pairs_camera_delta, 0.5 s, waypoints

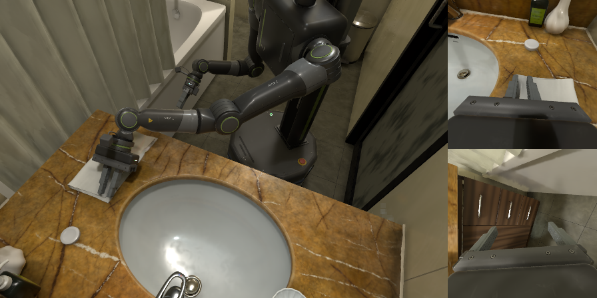R -209 -207 1314, -48 88 5, -9 -10 99, 110. L -326 118 770, -29 96 0, -95 -28 15, 18. Camera 1527, 4 -58 -81

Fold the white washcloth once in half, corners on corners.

R: position x=+0 y=+0 z=+0 rotation rx=+0.1 ry=+0.0 rz=+0.0 | L: position x=-1 y=+1 z=+1 rotation rx=+0.0 ry=+0.4 rz=-0.2 grip=-15
